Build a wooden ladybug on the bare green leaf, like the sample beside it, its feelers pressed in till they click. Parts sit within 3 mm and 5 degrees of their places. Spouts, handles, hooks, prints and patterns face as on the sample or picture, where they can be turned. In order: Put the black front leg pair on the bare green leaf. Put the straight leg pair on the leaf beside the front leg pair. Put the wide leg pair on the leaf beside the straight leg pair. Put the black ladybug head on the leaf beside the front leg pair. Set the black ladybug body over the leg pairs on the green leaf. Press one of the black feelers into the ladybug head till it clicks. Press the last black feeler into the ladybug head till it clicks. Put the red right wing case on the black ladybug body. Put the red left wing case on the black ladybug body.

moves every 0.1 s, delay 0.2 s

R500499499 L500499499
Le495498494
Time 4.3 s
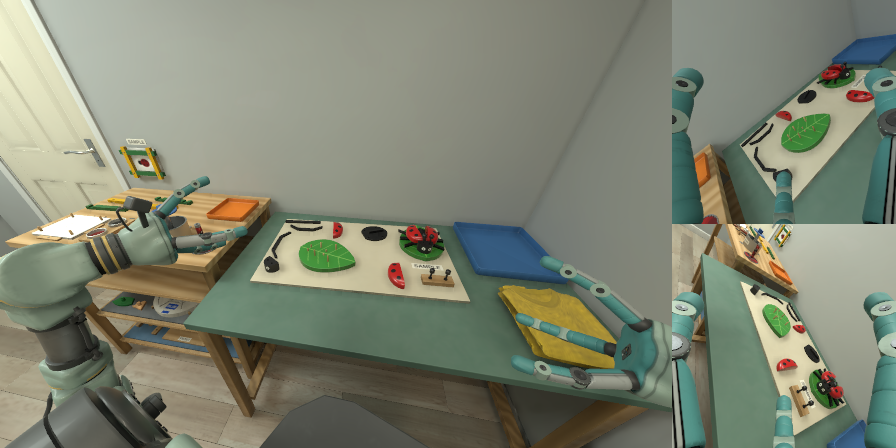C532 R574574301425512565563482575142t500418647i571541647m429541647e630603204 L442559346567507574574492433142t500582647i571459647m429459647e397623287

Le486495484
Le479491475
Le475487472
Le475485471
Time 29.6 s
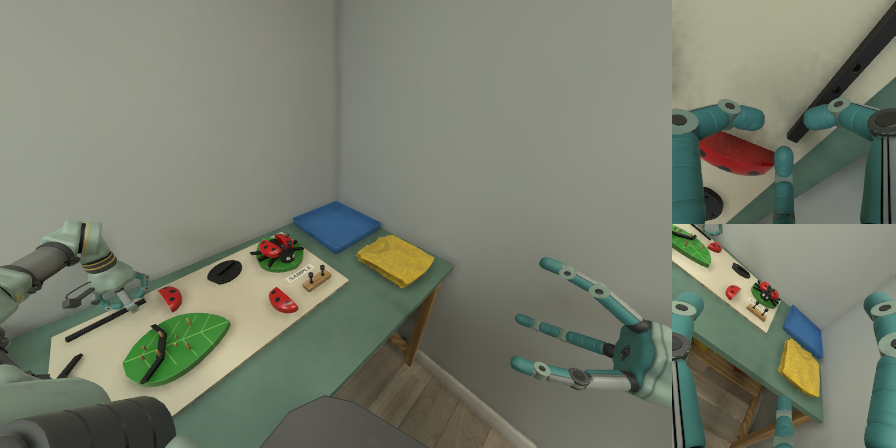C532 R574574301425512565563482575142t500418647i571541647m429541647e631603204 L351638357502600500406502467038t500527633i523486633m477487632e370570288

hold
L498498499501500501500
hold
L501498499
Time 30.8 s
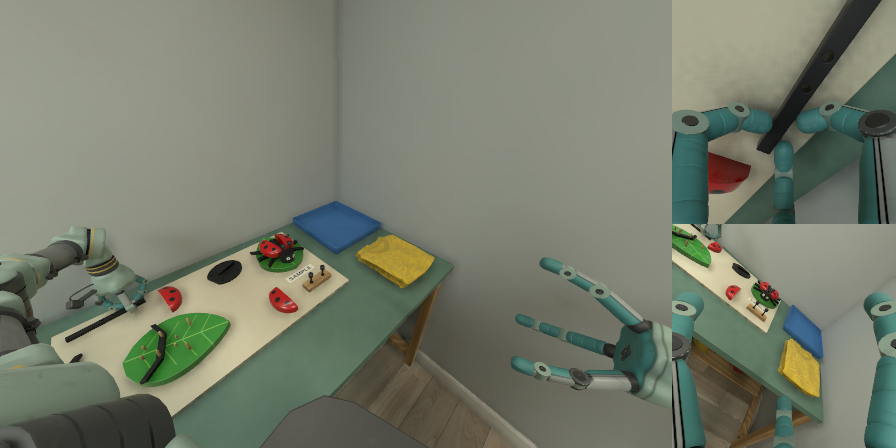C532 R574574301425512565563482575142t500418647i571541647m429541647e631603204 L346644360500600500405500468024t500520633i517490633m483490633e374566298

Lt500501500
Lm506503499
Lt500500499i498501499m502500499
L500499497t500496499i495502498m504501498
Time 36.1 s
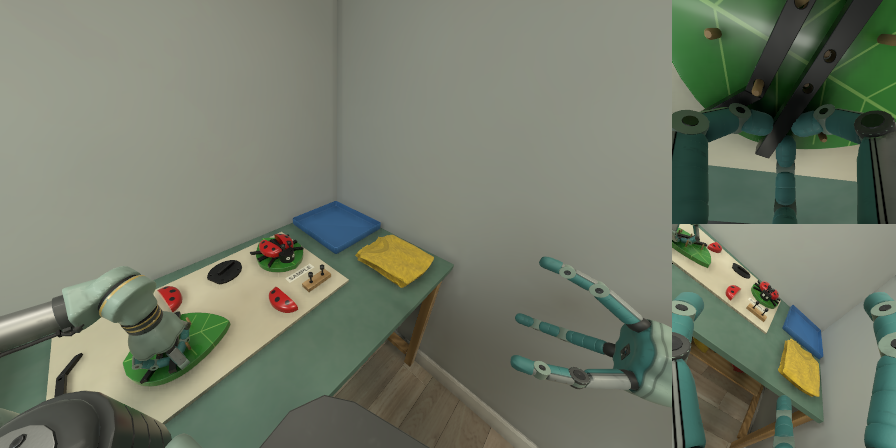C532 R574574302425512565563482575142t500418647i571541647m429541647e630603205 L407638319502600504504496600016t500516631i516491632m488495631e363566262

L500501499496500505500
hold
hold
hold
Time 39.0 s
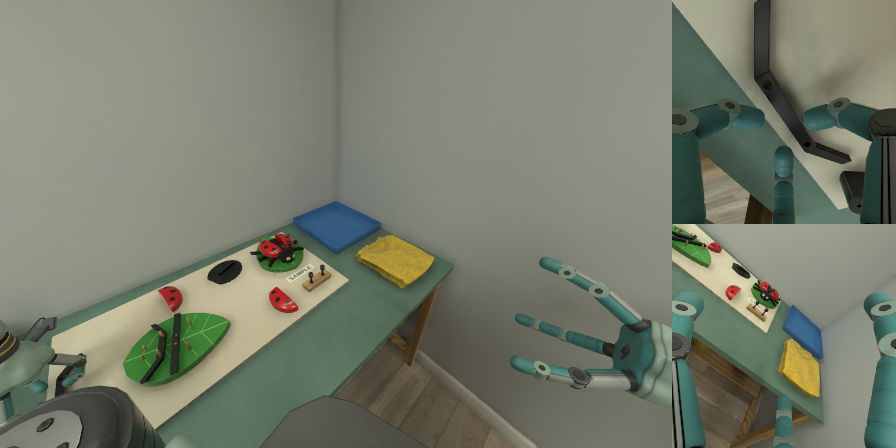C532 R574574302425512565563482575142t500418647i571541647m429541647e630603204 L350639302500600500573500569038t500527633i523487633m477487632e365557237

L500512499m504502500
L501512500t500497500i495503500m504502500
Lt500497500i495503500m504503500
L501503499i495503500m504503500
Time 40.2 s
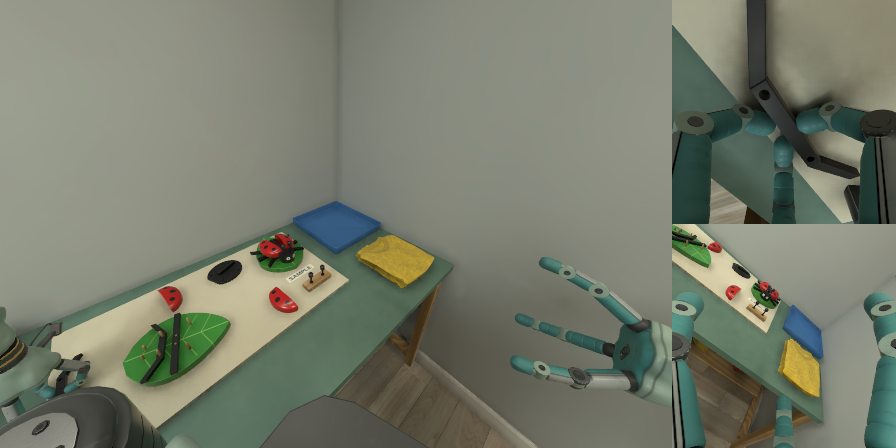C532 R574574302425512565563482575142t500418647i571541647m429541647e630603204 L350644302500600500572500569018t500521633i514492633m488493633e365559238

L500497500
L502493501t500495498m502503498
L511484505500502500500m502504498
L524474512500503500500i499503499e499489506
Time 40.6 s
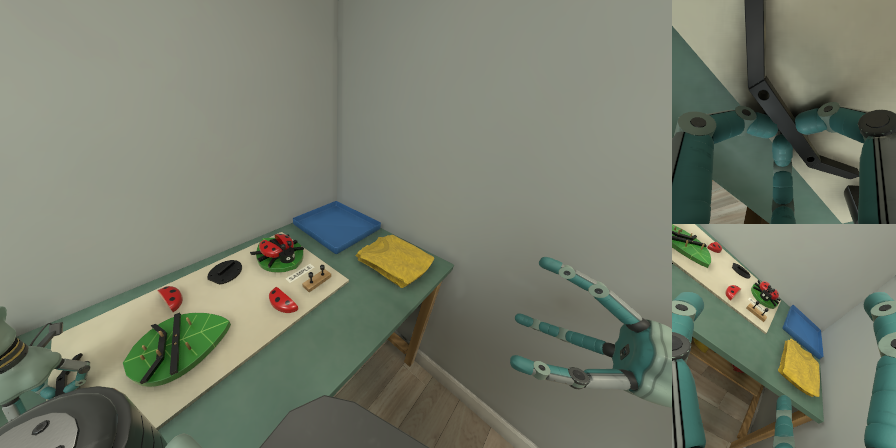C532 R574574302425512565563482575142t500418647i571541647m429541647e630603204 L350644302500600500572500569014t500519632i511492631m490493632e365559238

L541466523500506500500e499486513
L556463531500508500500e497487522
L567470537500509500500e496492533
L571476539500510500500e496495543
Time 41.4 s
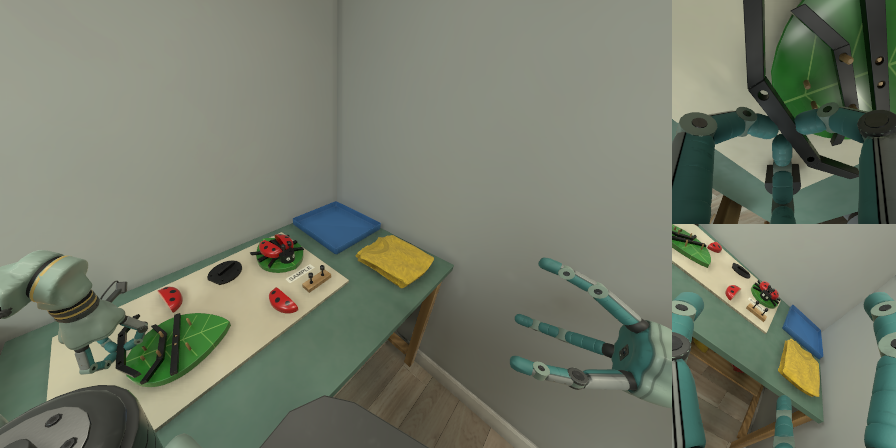C532 R574574302425512565563482575142t500418647i571541647m429541647e630604204 L381629320500600500582500557014t500519633i511492631m490493632e363553254

L541505521500506500500e507507543
L525504513
L511502505
hold
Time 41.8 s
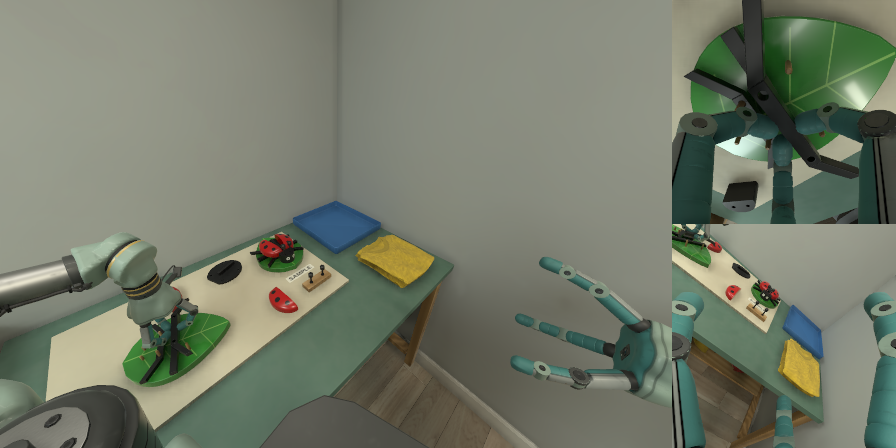C532 R574574301425512565563482575142t500418647i571541647m429541647e630603204 L402630331500600499587501549014t500519633i511492631m490493632e365556273

Li500503500m500505499
hold
hold
L500499499499501502500
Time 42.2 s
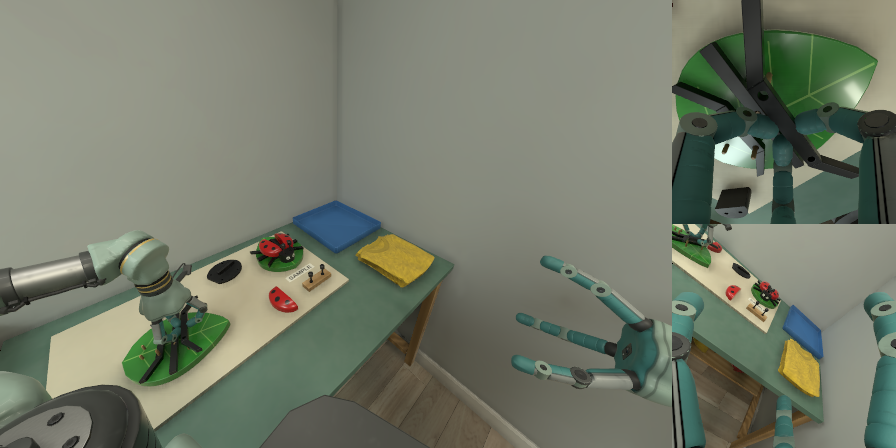C532 R574573301425512565563482575142t500418647i571541647m429541647e630603204 L405630333500600500588500548014t500519633i511492631m490493632e365556277

L500499499498503504500
L500502499497504506500
L500505500497503507500
L500509500498502505500
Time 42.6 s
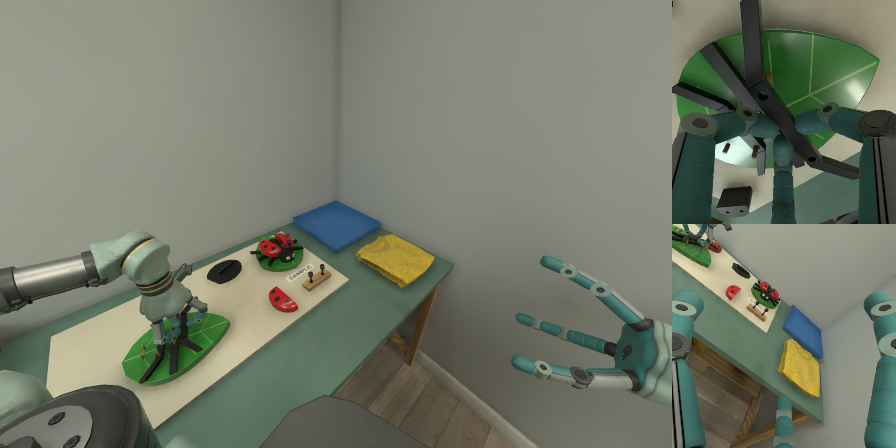C532 R574573301425512565563482575142t500418647i571541647m429541647e631603204 L405630333498600499588502547014t500519633i511492632m490493632e366556278

L500513499
L500514498
L500514498
L500509499
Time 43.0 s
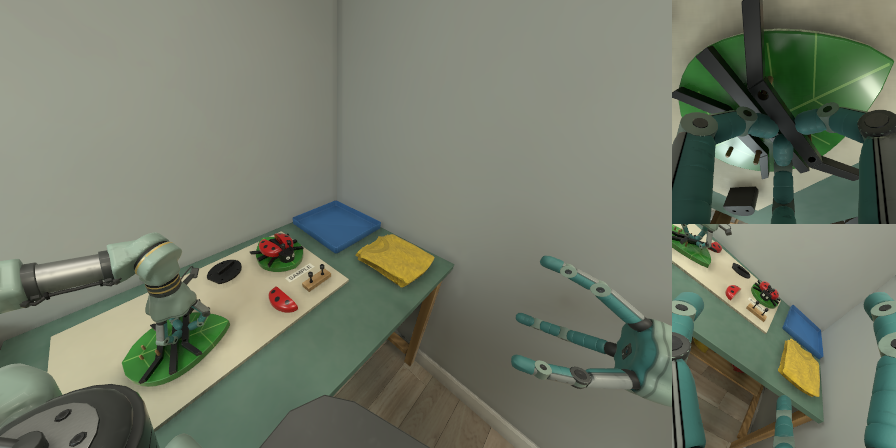C532 R574573301425512565563482575142t500418647i571541647m429541647e630603204 L404633333492600496589509544014t500519633i511493632m490493632e367556282

L500505499
hold
L500500499
hold
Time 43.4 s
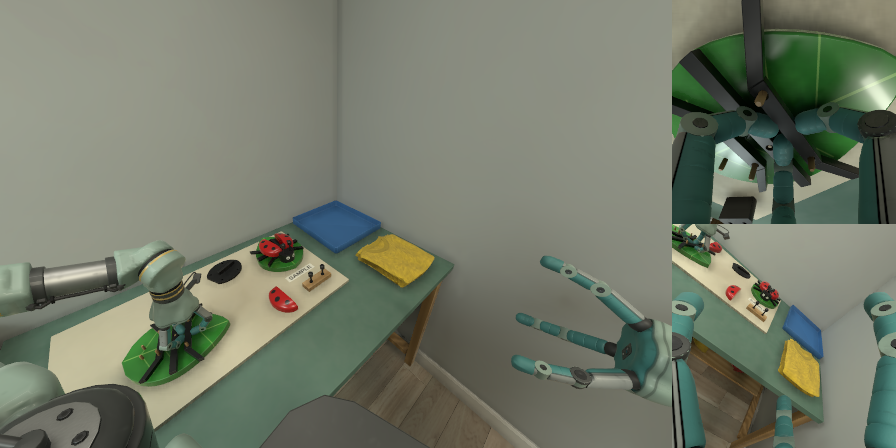C532 R574573301425512565563482575142t500418647i571541647m429541647e630603204 L404637333492600496589509544014t500519633i511493632m490493632e367556283

hold
L500498499t500497498i500503499m501503499
L500496499t500499500i500501500m500501500
L500494499t500501500i501500500m499500500
L500491499t500502500i502499500m498499500
L500484499t500503499i503498500m496498500
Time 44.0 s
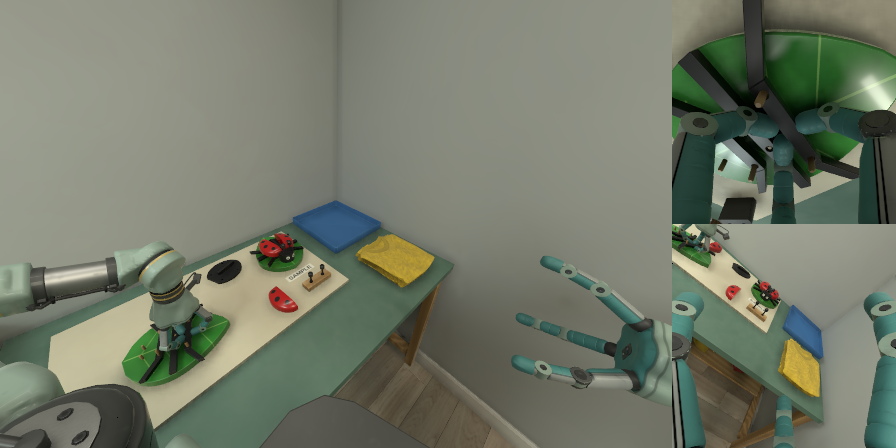C532 R574573301425512565563482575142t500418647i571541647m429541647e630603204 L404637333492600496589509544014t500520633i511493632m490493633e367556283

L499476497500499500500t500504499i504497500m495498500
L496472490501493500500t500511501i512493500m487493500
L492474479501486500500t500513505i519490507m481489507e492498472
L485481464503475499500t500513508i517491508m483490508e490499454
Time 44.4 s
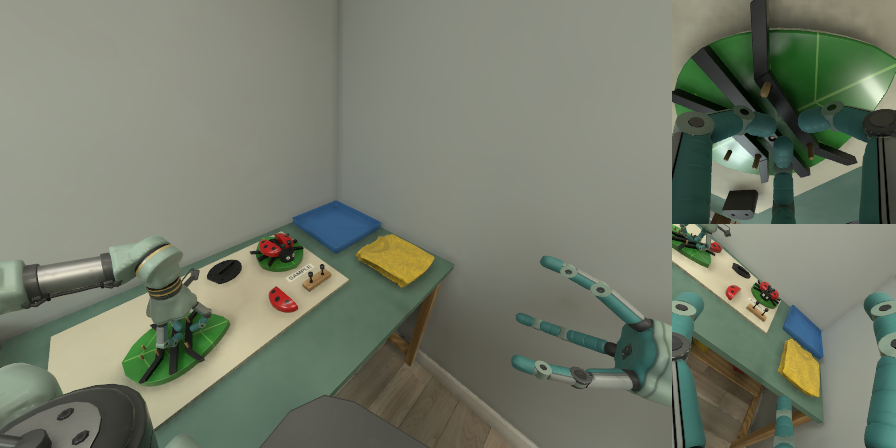C532 R574573301425512565563482575142t500418647i571541647m429541647e630603204 L404633333492600496589509544021t500523632i514491632m487492633e367555282

L479489451503467499500t500506505e490501439
L475495442504460499500e492502425
L474498438504457499500e498504420
L474498437504456498500t500501500i501500500m499500500e505507415
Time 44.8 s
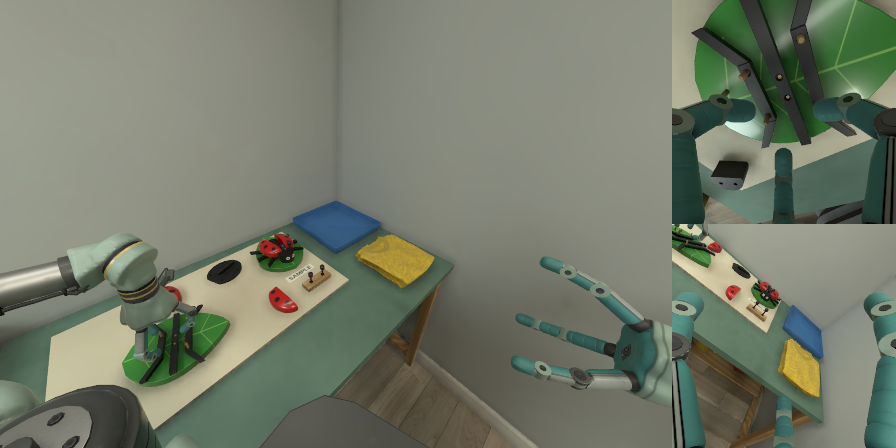C532 R574574301425512565563482576142t500418647i571541647m429541647e630603204 L399626322493600497575507565058t500537639i531481640m469481640e364555267

L474500437503456498500t500501500e512510416
L474503438502457497500e518513417
L475506442502459498500t500501501e523501427
L480510454501469498500e519465453
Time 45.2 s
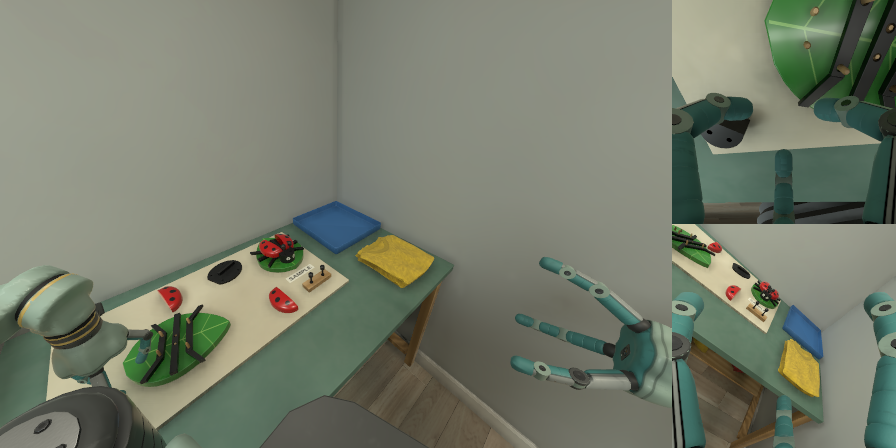C532 R574574302425512565563482576142t500418647i571541647m429541647e630603204 L390626301496600499533502595060t500537640i533481640m467481640e365557238

L486511468501478499500e513440483
L491512479500485499500e507437503
L495510487500490499500e504457508
L497508493e501477508
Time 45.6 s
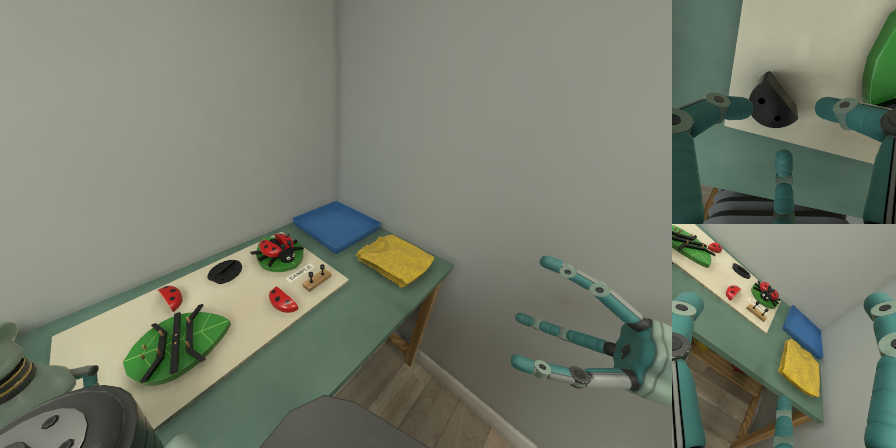C532 R574574302425512565563482575142t500418647i571541647m429541647e631603205 L383629285499600500492500600061t500538640i533481640m467481640e371549219

Le500491505
hold
L500500499
hold
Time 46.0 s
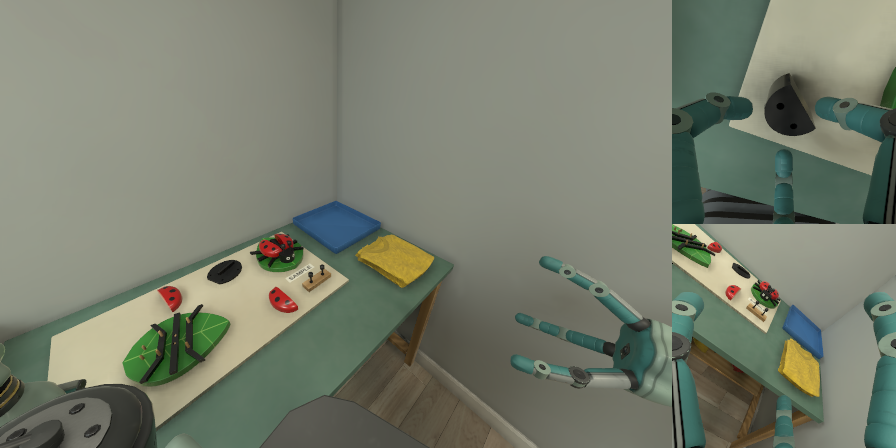C532 R574574302425512565563482575142t500418647i571541647m429541647e630603205 L382633281500600500483500599061t500538640i533481640m467481640e372538222

hold
L500502499t500496496i496503494m504502494e499498503
L499505499t500495494e498497506
L499512499i496502494m504502494e496496512
L499516500t500498497i496502497m504502497e495497516
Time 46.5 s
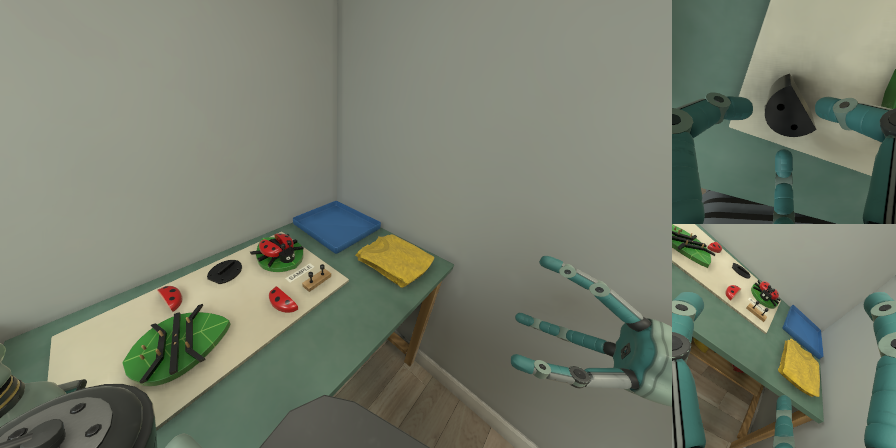C532 R574574302425512565563482575142t500418647i571541647m429541647e630603205 L382633281500600500484500599059t500538640i532481639m468481639e372538222

L500516499500501501500i496502498m504503498e495497516
L500511500t500499498i496502499m504503499e496498512
L500505499t500498498i495503499m503502499e498498507
L500502499t500497499i496503500m505503500e499499503
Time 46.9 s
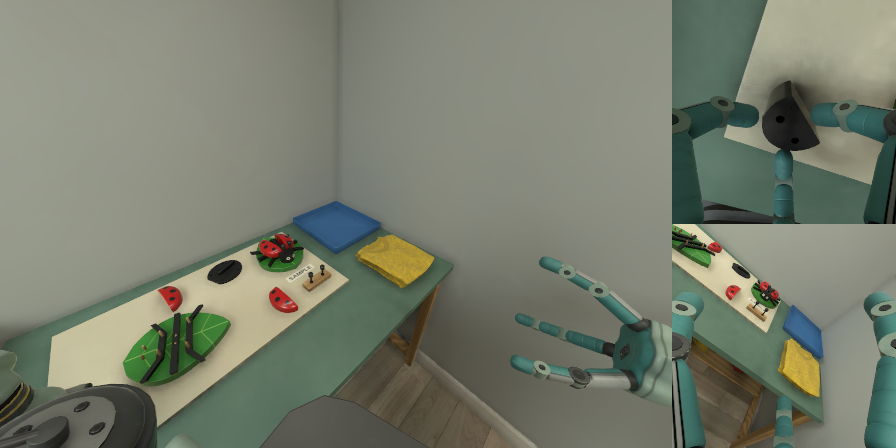C532 R574574302425512565563482575142t500418647i571541647m429541647e630603205 L382638282500600500484500599048t500533634i527484633m473484633e370537227

Lt500496500i496503500e500499501
Li496502500m505502500
Lt500501500i498501499m502501499
Lt500499499i496502497m504503497
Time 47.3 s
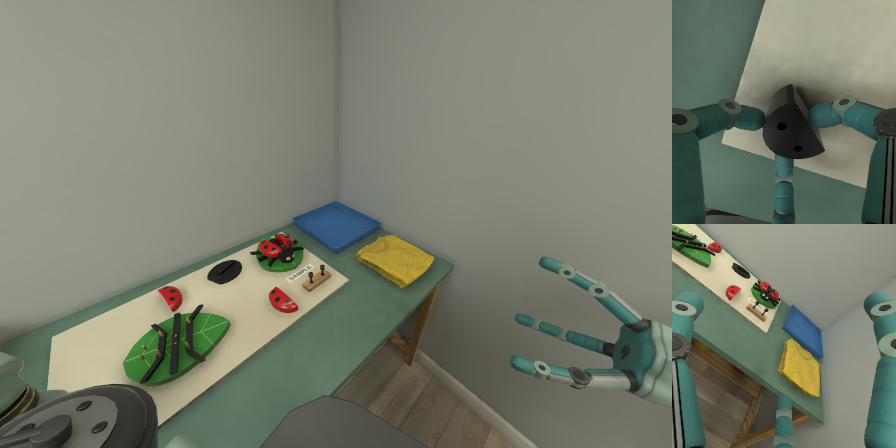C532 R574574302425512565563482575142t500418647i571541647m429541647e630603205 L382640281499600500484500599040t500531633i523487633m477487633e370536229

Lt500497498i494503496m506504496
Lt500495498i494503497m506504496
L500496500t500495498
L500493501500501500500
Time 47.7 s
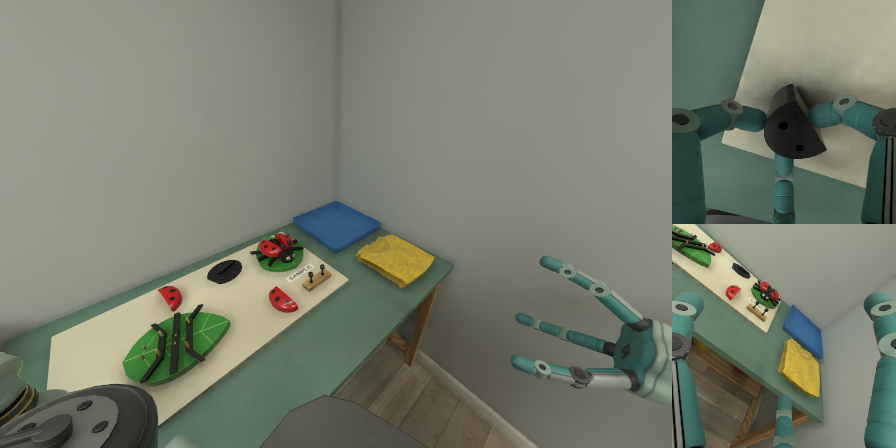C532 R574574302425512565563482576142t500418647i571541647m429541647e630603205 L382640281499600500484500599038t500531633i521488632m478488632e370536229

L500484507500507500500i495503497
L501476516500515500500
L502470529500527500500i495504497
L502470541500536500500
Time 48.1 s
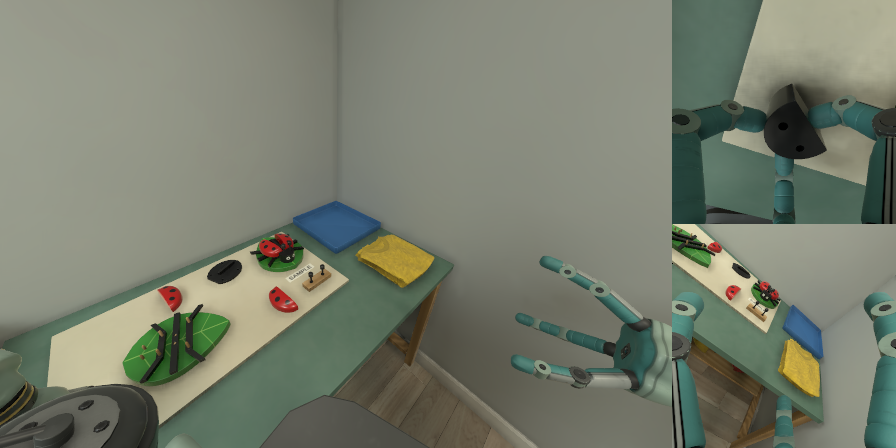C532 R574574302425512565563482575142t500418647i571541647m429541647e630603205 L382638282499600500487500599037t500531633i521488632m478488632e370534229

L502477549500543499500e496486544
L502486552500546499500e494496547
L503494553500548499500e493503548
L503498552501548500500
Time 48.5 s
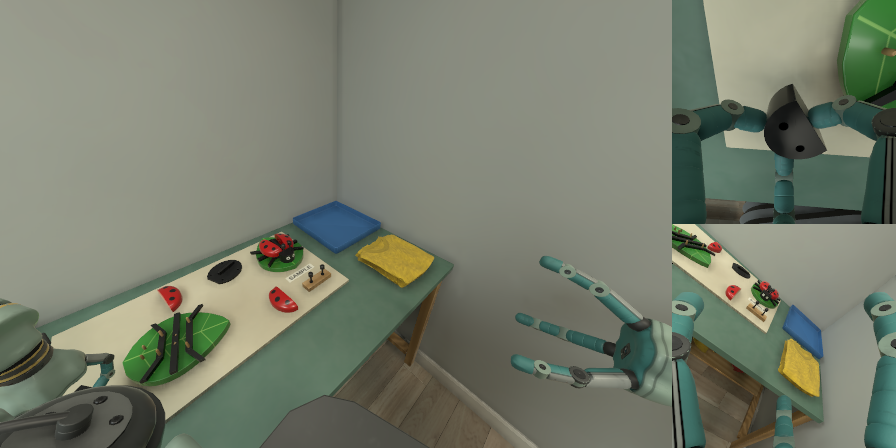C532 R574574302425512565563482575142t500418647i571541647m429541647e630603205 L382628295499600500525500597037t500531633i521488632m478488632e370527241

L502501548501544500500
L502502542501538500500
L502502530500527500500
L501501517500517500500
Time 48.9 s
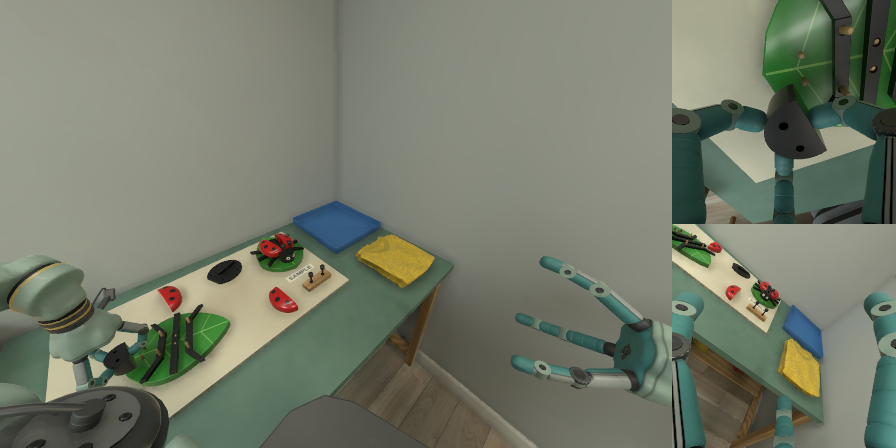C532 R574574302425512565563482575142t500418647i571541647m429541647e630603204 L383627313500600500573500568037t500531633i521488632m478488632e368528257

L500500507
L500499501501503500500
hold
hold
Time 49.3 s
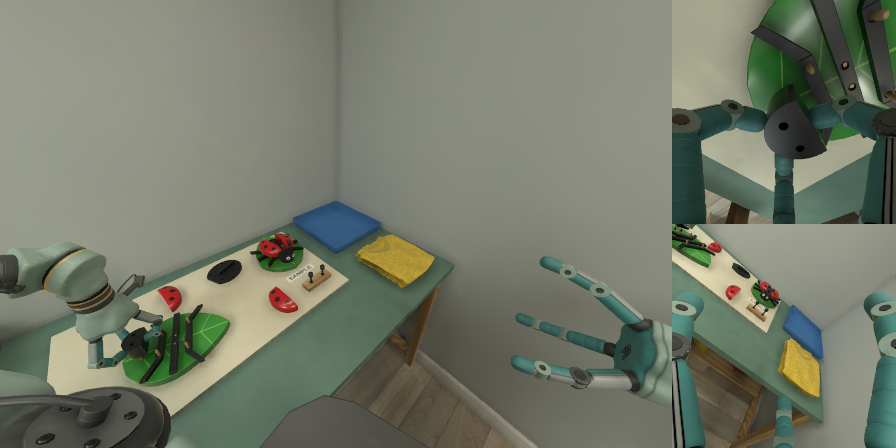C532 R574574301425512565563482575142t500418647i571541647m429541647e630603204 L383628321500600500588500548037t500531633i521488632m478488632e368530265

hold
L499499499
L498499499501501499500
L498501499
L498503498501501499500t500495498i495504498m505505497
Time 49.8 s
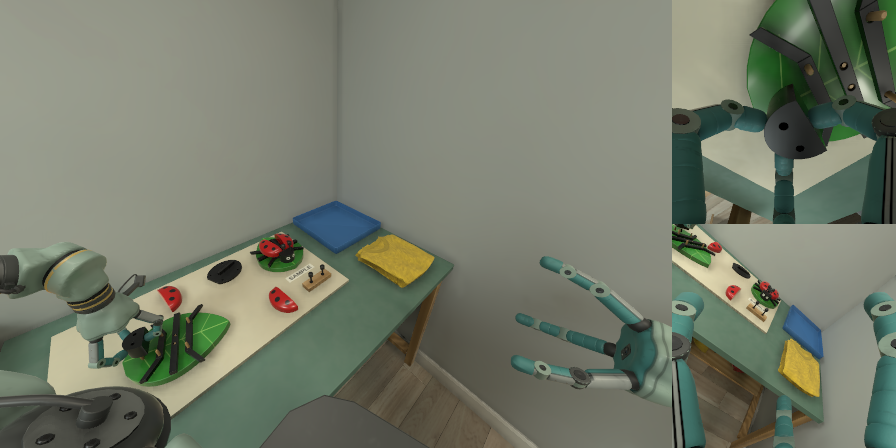C532 R574574301425512565563482575142t500418647i571541647m429541647e630603204 L383628322500600500588500547037t500531633i521488632m478488632e368530265

L499507498501501499500
L500511499
L500512499
L500511499
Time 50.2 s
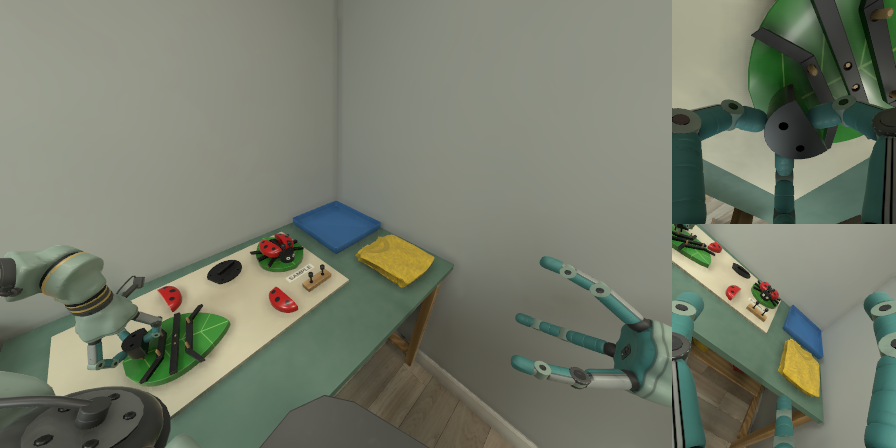C532 R574574301425512565563482575142t500418647i571541647m429541647e630603204 L383630322501600501589498546037t500531633i521488632m478488632e368531264

L500508499
hold
L500501499
hold
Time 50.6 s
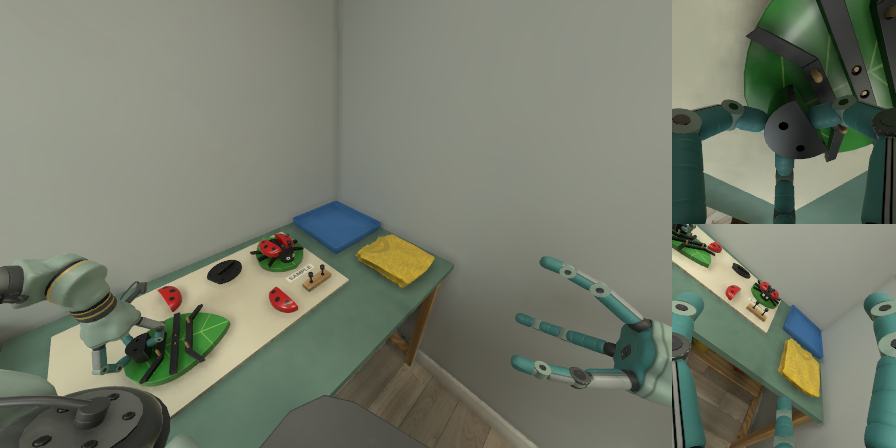C532 R574574301425512565563482576142t500418647i571541647m429541647e630603204 L383634321502600502589498546037t500531633i521488632m478488632e367533266

hold
hold
L501497499t500497499i498502499m503502499
L501495499t500499500i499500500m501500500
L500493499t500502502i501499500m499499500
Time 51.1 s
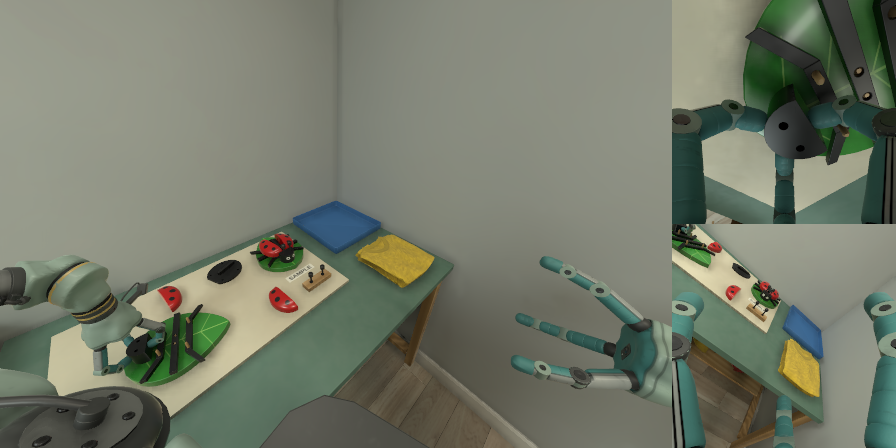C532 R574574301425512565563482575142t500418647i571541647m429541647e630603204 L383635322502600502589498545037t500531633i521488632m478488632e367533266

L500491499t500503503i502499500m497499500
L500485499e500497493
L501479502500501500500
L503479512500504500500t500499499i505497500m497498500
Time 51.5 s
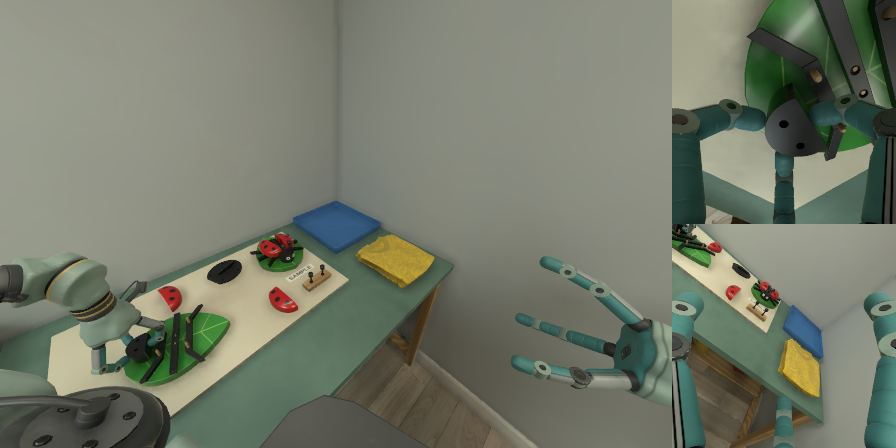C532 R574574301425512565563482575142t500418647i571541647m429541647e630603204 L383633322501600502589498546042t500533635i522487632m476487633e368532266

L507484525500509500500t500497497
L511491545500516501500t500498497m497498500
L515496563500521501500
L518502575500525501500m499499500
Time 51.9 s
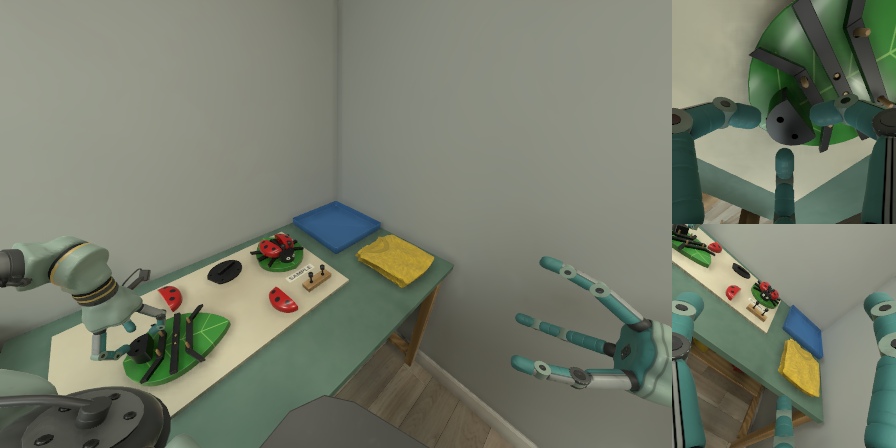C532 R574574302425512565563482575142t500418647i571541647m429541647e630603205 L384627327501600502592498540046t500532634i527485632m473485633e368531267

L519506580500527501500e511547566
L519509582500528501500
L519512582501528501500
L519515581501527500500
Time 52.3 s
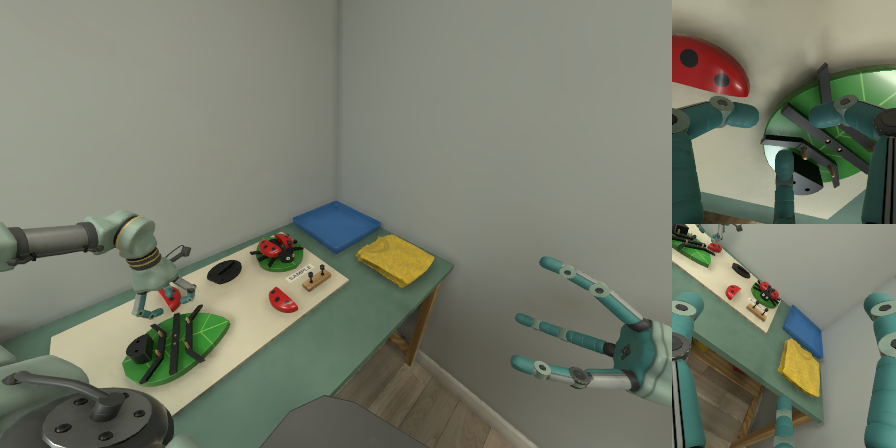C532 R574574301425512565563482575142t500418647i571541647m429541647e630603204 L390628353501600500599499510048t500532633i528484632m472484633e370541286

L519516579500527500500
L518515573500525501500
L517512564500522501500
L513506545501516502500
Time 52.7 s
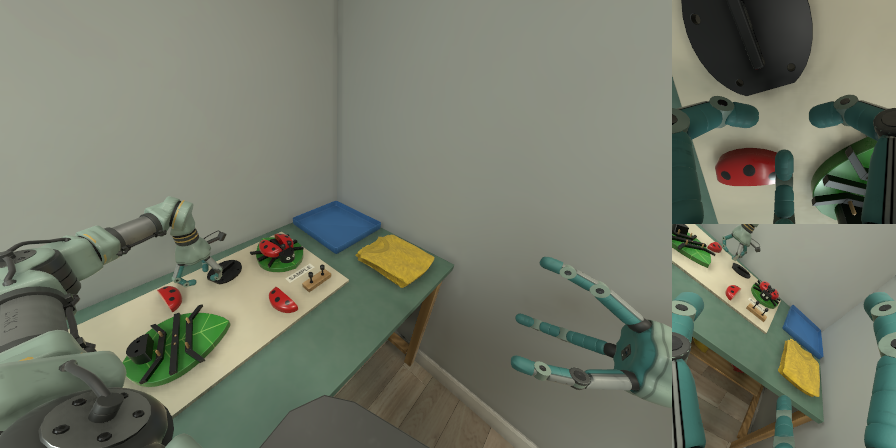C532 R574574301425512565563482575142t500418647i571541647m429541647e630603204 L396633382501600500597499478048t500532633i528484632m472484633e381566309

L508501527501510502500
L502498512
L500498504501502501500
hold
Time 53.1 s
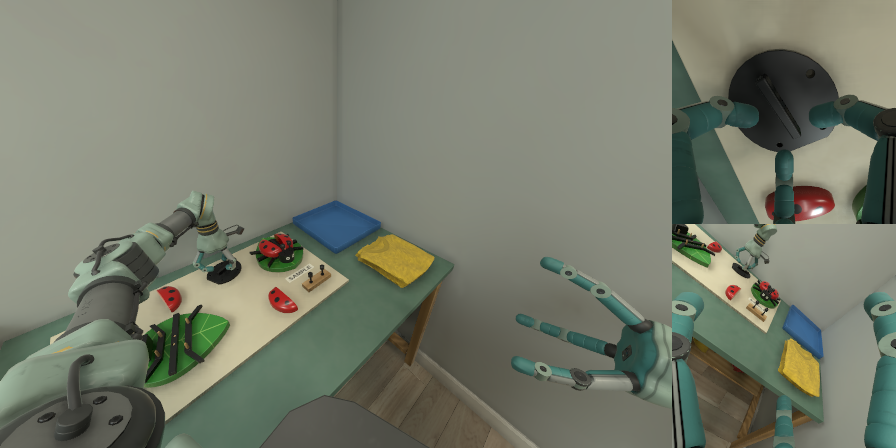C532 R574574301425512565563482575142t500418647i571541647m429541647e630603203 L400636396501600499592499461048t500532633i528484632m472484633e398575325

hold
hold
L500503499t500497500i496502500m504502500
L500508498501500500500t500496500
L500512498i496502500m505502500
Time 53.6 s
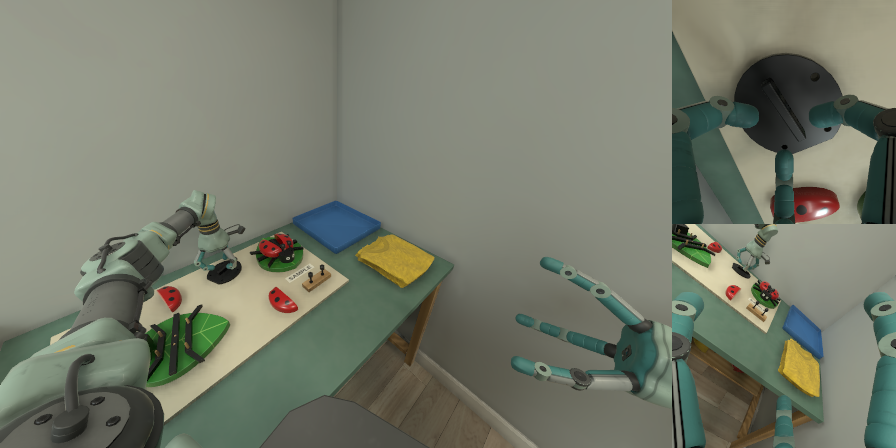C532 R574574301425512565563482575142t500418647i571541647m429541647e630603203 L400637397500600500591500460048t500532633i528484632m472484633e400575327

L500513498t500496500i496502500m505502500
L500508499t500494500i496502500m505502500
Li496502500m504503500
Lt500496500i496502500m504503500
